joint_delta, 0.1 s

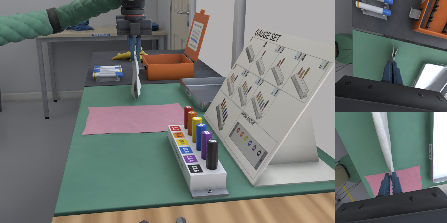R joints 120 8 -109 93 -61 76 -16, 702 191 155, 1 0 -100, 100 5 1, 7. L joints 95 64 -77 112 98 -104 -38, 692 380 157, 0 0 -100, 100 5 0, 2. Torso joints 462. Base. Camera 692 -1042 362, 9 95 -31, 100 -10 0

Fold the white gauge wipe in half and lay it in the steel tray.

R509499499463501513466498 L518474499462489497487499 T501 B500500500
